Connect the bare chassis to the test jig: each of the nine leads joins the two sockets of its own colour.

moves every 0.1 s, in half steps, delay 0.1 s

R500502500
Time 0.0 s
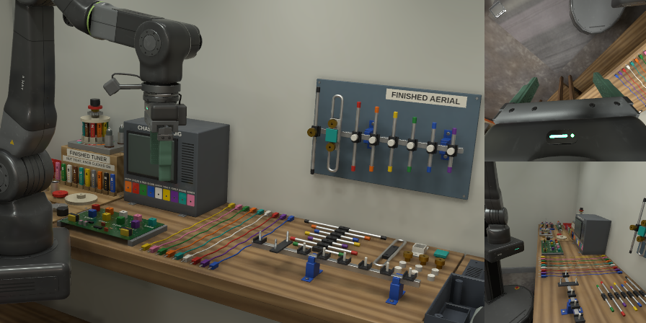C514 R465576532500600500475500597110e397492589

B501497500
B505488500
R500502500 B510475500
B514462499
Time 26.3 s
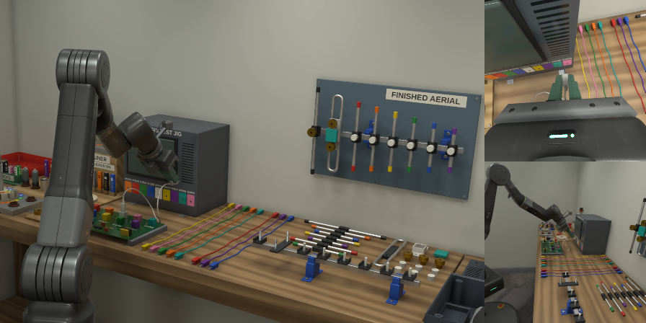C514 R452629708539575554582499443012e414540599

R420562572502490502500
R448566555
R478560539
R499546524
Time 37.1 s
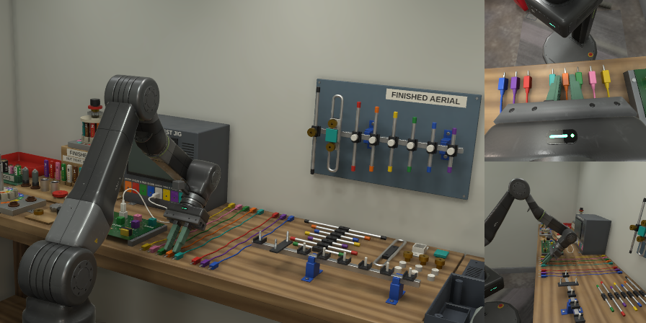C514 R460658638467574442413500549012e439554615

hold
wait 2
R497472494502500498500
R495436493505500495500
R495404493513500492500
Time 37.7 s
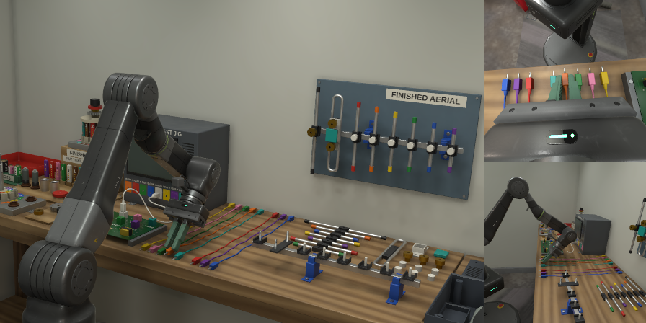C514 R460652638468576443413500549012e437550611

R500388496519498490500
R500380496523498487500
R500378498524500485500
R500378498524500485500
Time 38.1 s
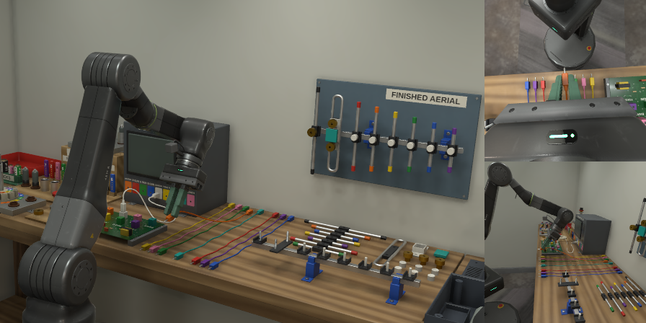C514 R459626637477587456413501549012e428538591

R500378498526500485500
R500380498526500485500
R498380502528500483500
R490388515529502476500
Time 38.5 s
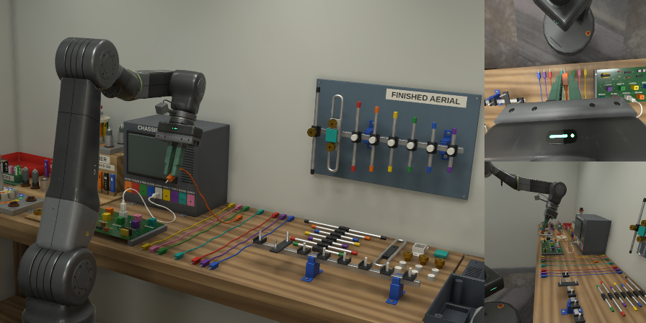C514 R460603637486595473413501549012e422532577

R477406531532504466500
R460456555531508456500
R444506575528508450500
R436542586528506450500
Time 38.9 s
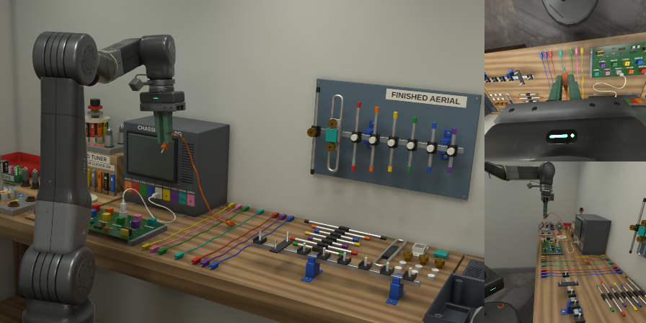C514 R451588648518598497418517555012e414529563

R434556588531502456500
R434562588534496464500
R432562591539492469500
R428562591541490475500
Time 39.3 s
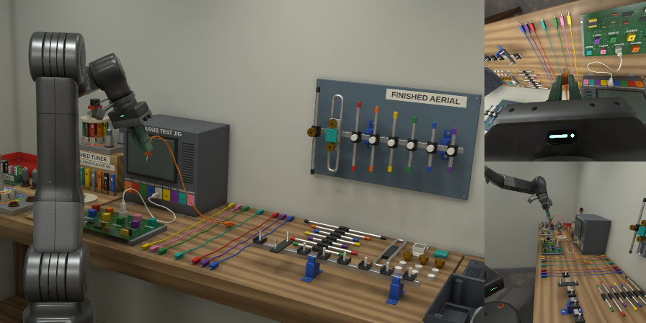C514 R437600668545587520424526559012e409529566

R426564591540486483500
R424564590539484491500
R422564590538482499500
R424570586535482506500
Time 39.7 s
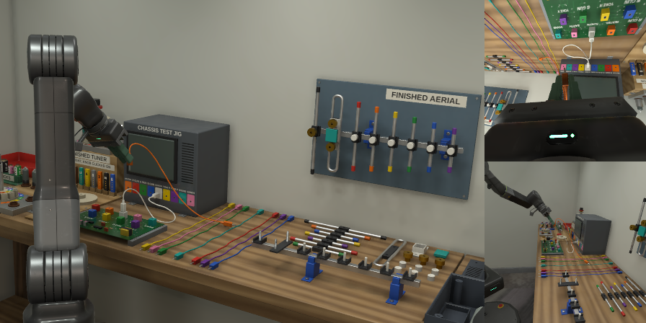C514 R421612687548573549420515558012e404532577

R429578579529482511500
R441594563521486510500
R457606547511490509500
R477598527
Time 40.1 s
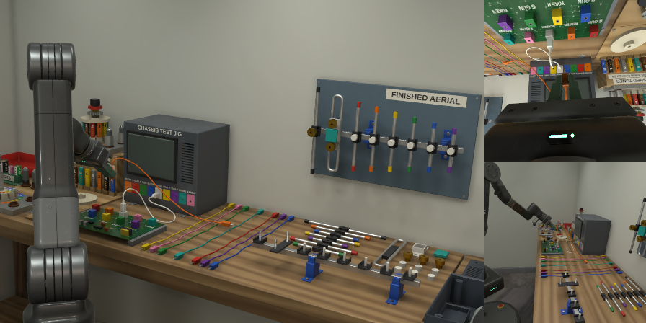C514 R408627700539566563414502551012e400536588

R493576509
R500554500
R502536500
R504520498
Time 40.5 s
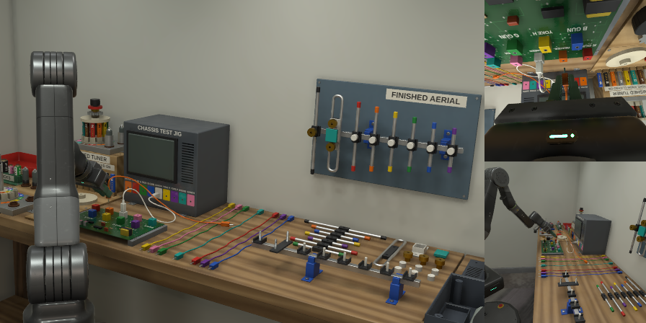C514 R406642703537567564413500550012e398542601

R504508498
hold
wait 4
R502502500
hold
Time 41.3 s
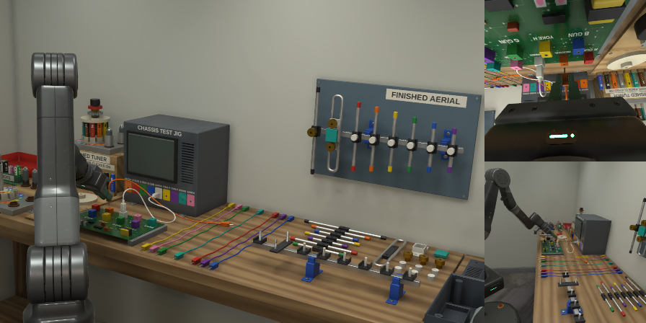C514 R406643703537567564413500550012e398542601

R502500500
hold
hold
R502502498
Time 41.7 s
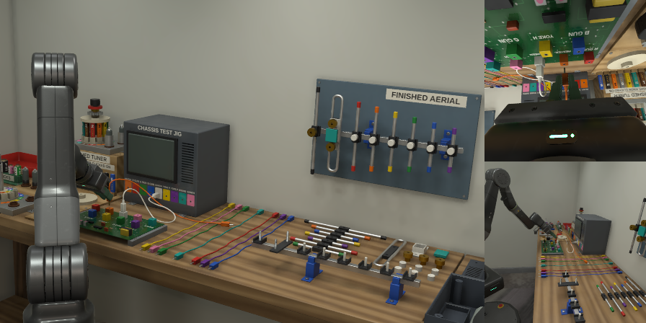C514 R406643703537567564413500550012e398542601

R502506498502500502500
R502512498
R500514498500500502500
R500514498
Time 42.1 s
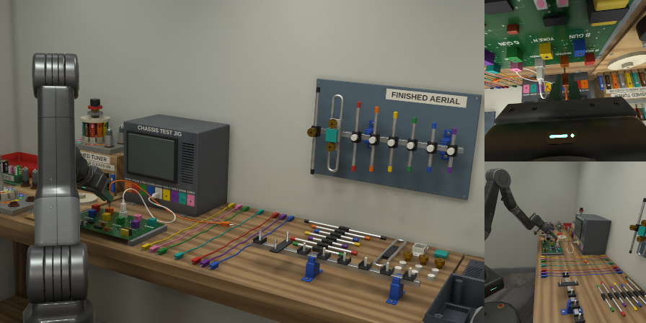C514 R407645703537567565413499550012e399543602

R500512498
R500514500
R502516498
R502518498
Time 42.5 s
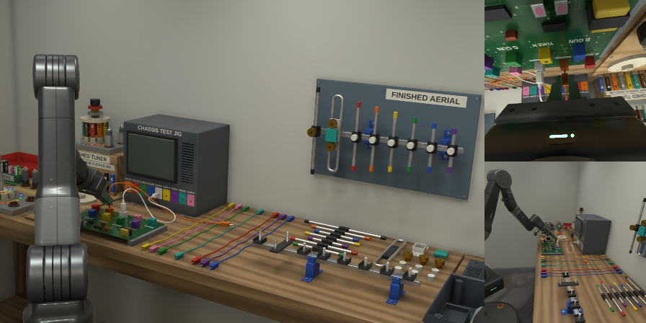C514 R406646703537566565413499550012e399543603

R502518498
R502520498
R502524498494500503500
R502528498
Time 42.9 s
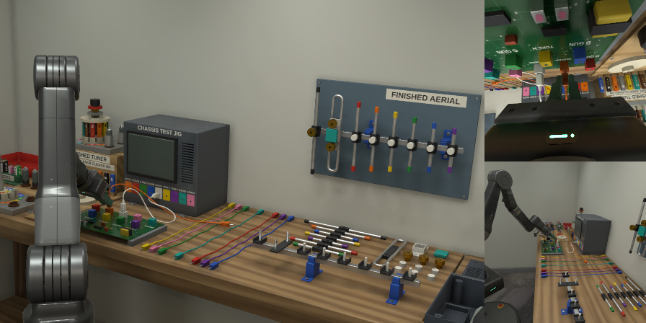C514 R406647703537566566413499550012e399544604

R502532498493500505500
R502534498
R502534498493500505500
R500502500500500500500
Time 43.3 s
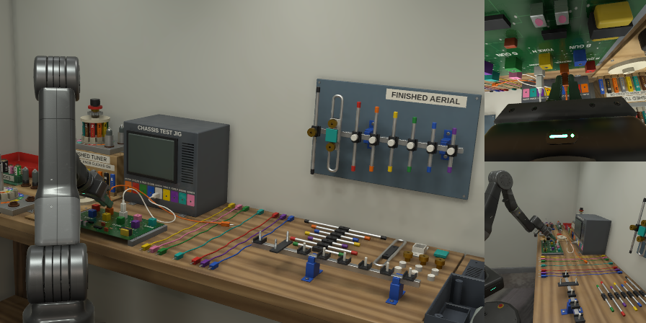C514 R406648703537566565414499550012e399544605

R502502500498500500500
hold
hold
hold
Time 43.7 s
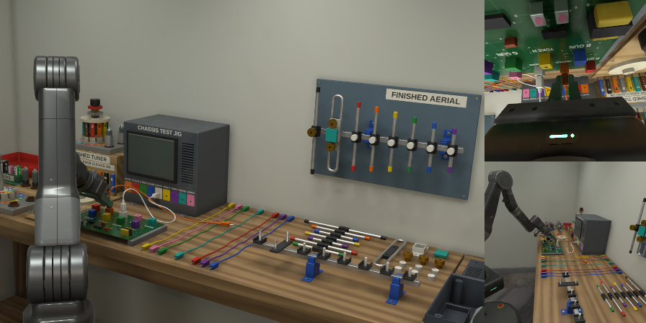C514 R406648703537567565413499550012e399544605

hold
R502500498
hold
R502498498
hold
hold
R502500498
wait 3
R502500498500500500510
R502500498500500500509
hold
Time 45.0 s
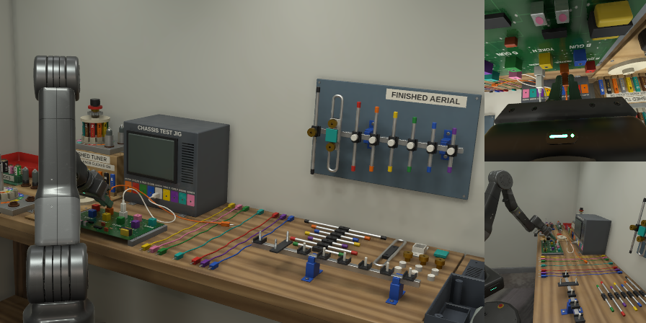C514 R406648703536567565413499550012e399544604

hold
R497492492
R489468479
R492434471
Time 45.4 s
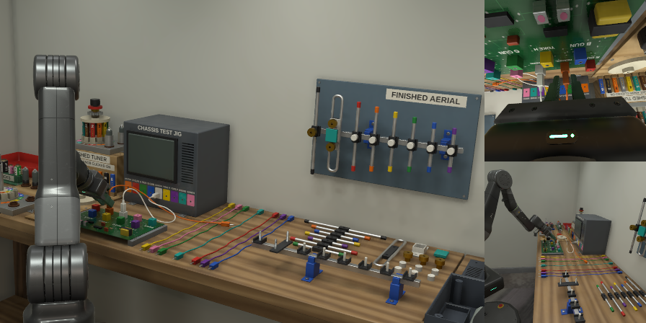C514 R406647702537567564413499550021e399543604

R508404479500502498500
R531392490497498492500
R550404496488490481500
R568428500476480469506
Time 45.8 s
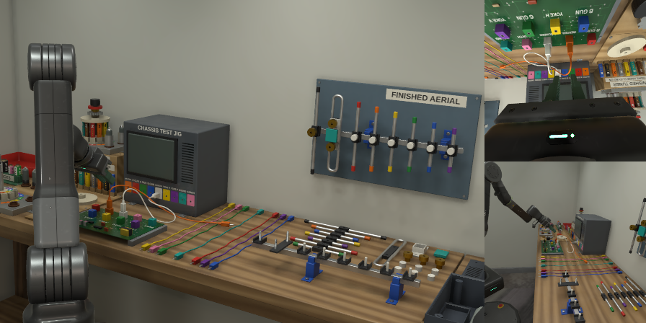C514 R410626698538567564413503549021e400536590

R579462501463470456500
R584490498453464447500
R586510498445460444500
R586518498441458445500
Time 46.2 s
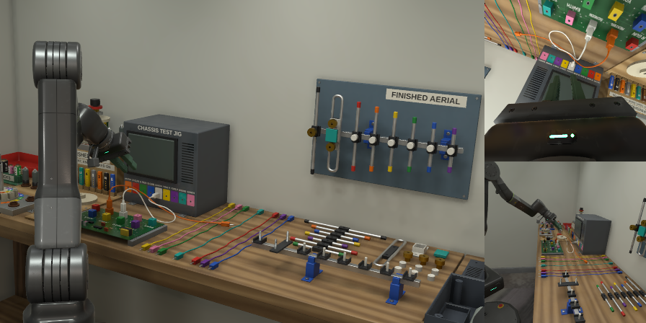C514 R429620698549570552414549515027e405535588

R586522498438456449500
R588522496434454453500
R588522496433454458500
R586522494431454462500
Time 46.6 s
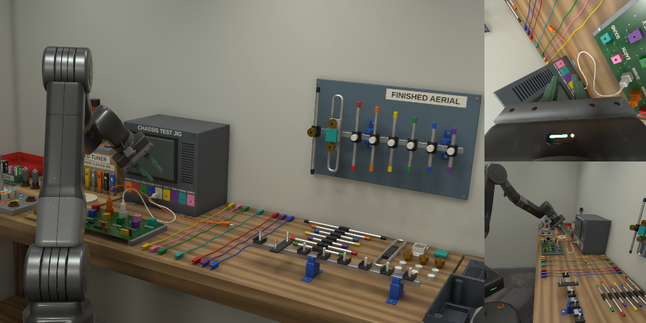C514 R448624698559573535439569460027e408539597

R586522496428452466500
R586522496426452473500
R586522496425452477500
R588528498425450483500
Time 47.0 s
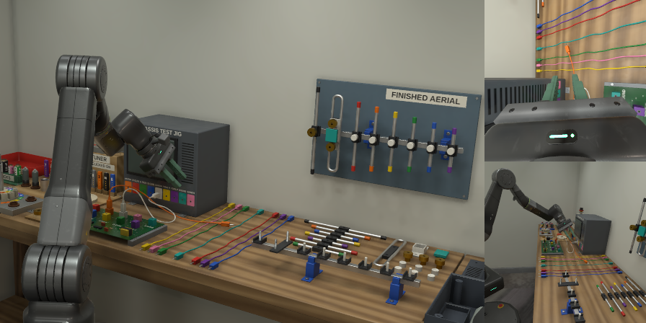C514 R464628697565574519471547417027e412543605

R593542501426452489500
R587558506439460491500
R564578513465476496500
R538582514488490497500
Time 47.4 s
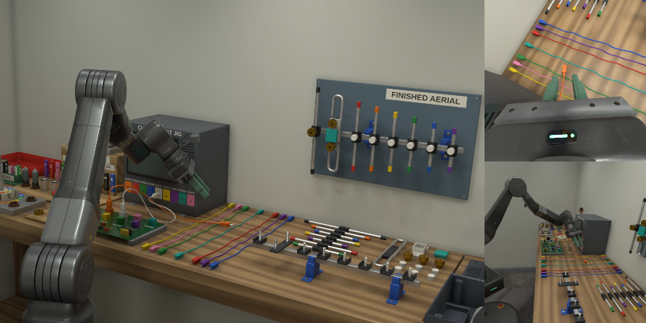C514 R484641699566575503504501400027e422555620

R517566508
R506540501
R500516500
hold
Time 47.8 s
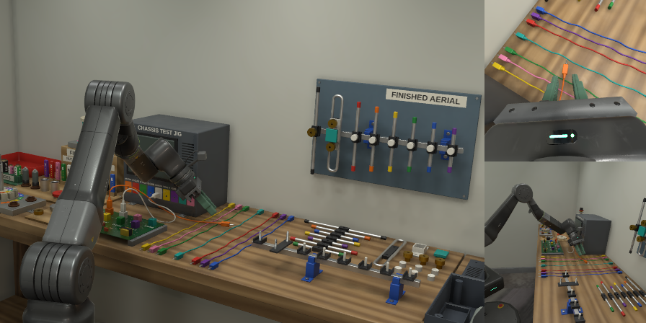C514 R486650700567574503505500400027e424559624

hold
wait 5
R500502496
hold
R500500498
